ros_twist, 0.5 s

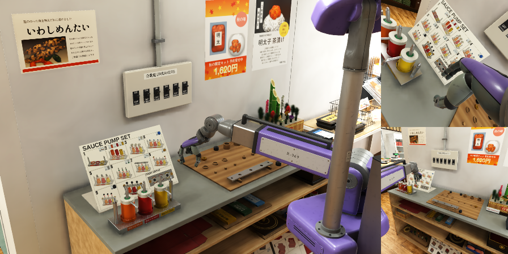R 595 387 184, 0 1 -100, 79 62 1, 53, tips 15 13 122, 24 81 123, 6 82 123, -9 31 78, -18 32 70. Base. Camera -790 948 925, 86 -35 -36, -38 -92 0

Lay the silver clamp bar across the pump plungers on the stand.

twist: {linear: {x: 0.048, y: -0.225, z: -0.033}, angular: {x: 0.01, y: 0.01, z: -0.23}}
gripper: {position: 0.054}
thumb: {thumb_x: 0.000, thumb_y: 0.000, thumb_z: 0.000}
index: {index_x: 0.000, index_y: 0.000, index_z: 0.000}
middle: {middle_x: 0.000, middle_y: 0.000, middle_z: 0.000}
ring: {ring_x: 0.000, ring_y: 0.000, ring_z: 0.000}
little: {little_x: 0.000, little_y: 0.000, little_z: 0.000}
cmd_vel: {linear: {x: 0.000, y: 0.000}, angular: {z: 0.000}}
